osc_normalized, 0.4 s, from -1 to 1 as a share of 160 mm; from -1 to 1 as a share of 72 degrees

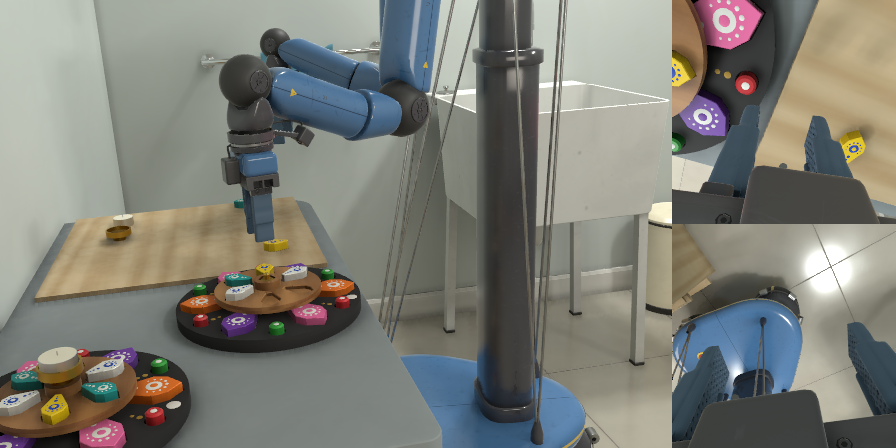R 362 -318 879, 0 0 -100, -17 -99 0, 94. L 370 445 874, 0 0 -100, 33 -95 0, 37. Base. Camera 267 1516 1207, -1 -95 -30, -100 3 -6

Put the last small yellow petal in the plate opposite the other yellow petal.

[0.000, 0.000, 0.000, 0.000, 0.000, 0.000, -1.00, -0.060, -0.441, -0.086, -0.001, -0.004, -0.114, 0.20, 0.000, 0.000, 0.000]
